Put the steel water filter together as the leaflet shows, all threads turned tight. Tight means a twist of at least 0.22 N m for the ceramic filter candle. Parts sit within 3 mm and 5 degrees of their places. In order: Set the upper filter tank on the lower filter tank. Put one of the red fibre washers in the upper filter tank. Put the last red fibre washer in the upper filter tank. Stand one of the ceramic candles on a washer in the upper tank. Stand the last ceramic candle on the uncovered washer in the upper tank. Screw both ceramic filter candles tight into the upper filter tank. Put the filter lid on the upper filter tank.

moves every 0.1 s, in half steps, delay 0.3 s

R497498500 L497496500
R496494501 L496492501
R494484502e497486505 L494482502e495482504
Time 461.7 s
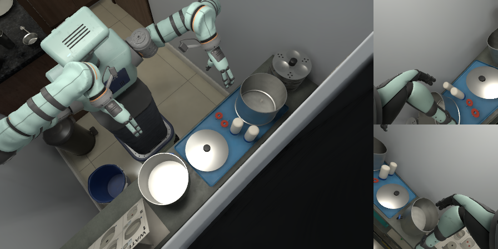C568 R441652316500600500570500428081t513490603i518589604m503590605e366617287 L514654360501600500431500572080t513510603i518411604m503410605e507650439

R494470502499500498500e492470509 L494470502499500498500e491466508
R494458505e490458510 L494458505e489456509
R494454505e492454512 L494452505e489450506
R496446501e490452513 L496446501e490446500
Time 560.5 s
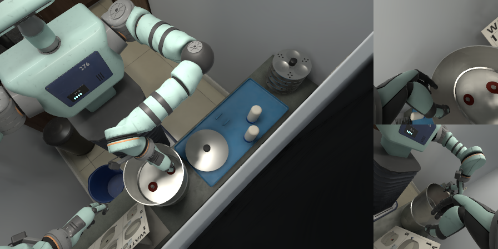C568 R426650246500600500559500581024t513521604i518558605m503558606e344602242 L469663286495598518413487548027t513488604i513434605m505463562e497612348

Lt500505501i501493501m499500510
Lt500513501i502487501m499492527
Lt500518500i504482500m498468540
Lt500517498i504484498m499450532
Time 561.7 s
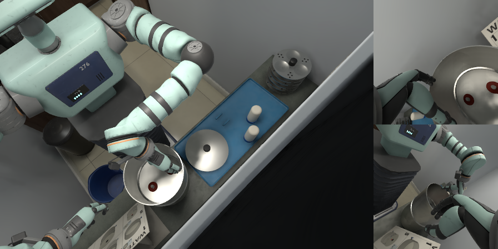C568 R426650246500600500559500581024t513521604i518558605m503558606e344602242 L469663286495598519413487548080t512510603i517411604m504411606e497612347

L542474535497506500500t500494500i500505500m500505500
L562480548496508501500t500497500m500501500
L575490561496512501500t500494501i500502500m500501500e552530587
L583502567496512501500t500498500i500501500m500502500e550550595
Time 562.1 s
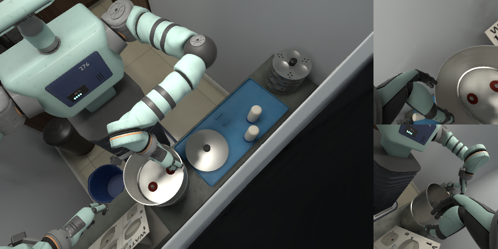C568 R426650246500600500559500581024t513521604i518558605m503558606e344602242 L472659288495598518414487550067t513502604i517422606m504422605e499610351

L586516566496512501500t500497500m500501500
L582532565496514499500t500494500i500503500m500502500
L577542564496514499500t500499500i500501500m500501500
L577548561494512500500t500502500
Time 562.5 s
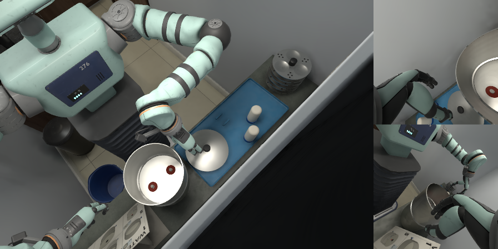C568 R426650246500600500559500581024t513521604i518558605m503558606e344602242 L489658301495599514419488558061t513497605i517423605m504423605e510616369

L577552561494512500500
L576552562496514499500
L577552561496514499500
L577550561496514499500
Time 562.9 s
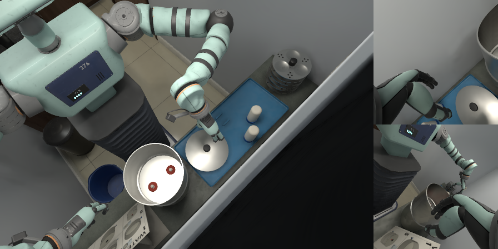C568 R426650246500600500559500581024t513521604i518558605m503558606e344601242 L507668314496599511426490566058t513496605i517425606m504424605e515628393

L576550560496514499500
L576552560494514500500
L576552560494514500500
L576550560494514497500
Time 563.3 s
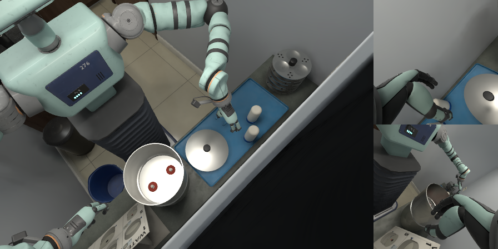C568 R426650246500600500559500581024t513521604i518558605m503558606e344601242 L524680327498600508433493574060t513497605i517424606m504424605e513634414

L576550560494514497500
L576550560494512497500
L575550558496512499500
L566544553496512499500
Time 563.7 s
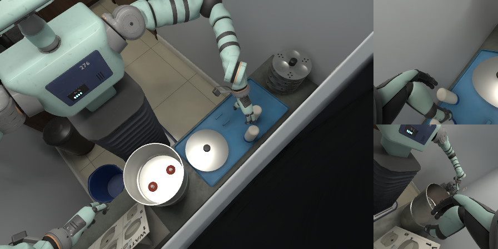C568 R426650246500600500559500581024t513521604i518558605m503558606e344601242 L541692340499600504441496581060t513497605i517424606m504424605e508635426

L554536544497512497500
L539524532497508497500
L523514519499504499500
L510506510500502497500
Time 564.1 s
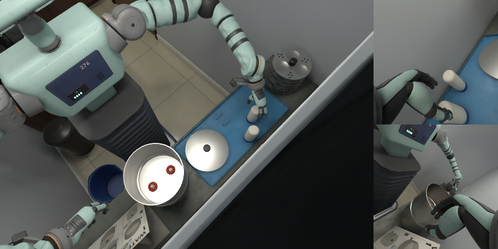C568 R426650246500600500559500581024t513521604i518558605m503558606e344601242 L557703352499600501449499586060t513497605i517424606m504424605e506639430

hold
hold
hold
hold
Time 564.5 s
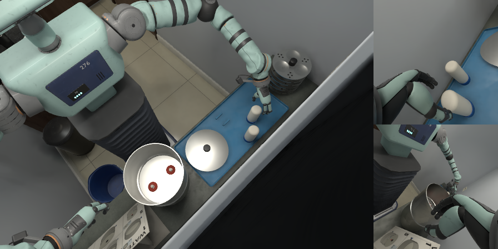C568 R426650246500600500559500581024t513521604i518558605m503558606e344601242 L562706355500600500451500587060t513497605i517424606m504424605e506642429

hold
L496496499
hold
hold
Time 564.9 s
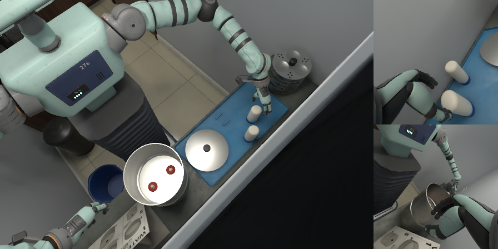C568 R426650246500600500559500581024t513521604i518558605m503558606e344601242 L562706355500600500451500587060t513497605i517424606m504424605e506642429

hold
L497504500
L496514501
L496528501
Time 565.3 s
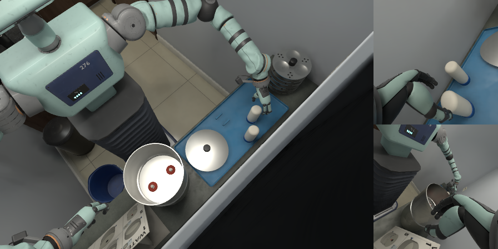C568 R426650246500600500559500581024t513521604i518558605m503558606e344601242 L562706355500600500452500587060t513497605i517424606m504424605e506642429

L497538503
L497538500
L497532500
L497522503
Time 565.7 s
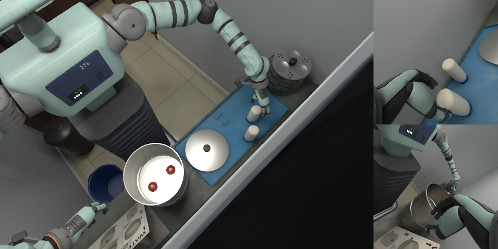C568 R426650246500600500559500581024t513521604i518558605m503558606e344601242 L562711355500600500452500587060t513497605i517424606m504424605e505645428

L497510503
L497502500
hold
hold
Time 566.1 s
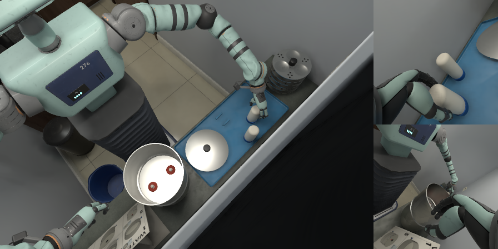C568 R426650246500600500559500581024t513521604i518558605m503558606e344601242 L562718355500600500452500587060t513497605i517424606m504424605e505649427

Lt500498500i501502500m500503500
Lt500496500i501504500m500505500
Lm500505500
Lt500496500i500504500m500505500
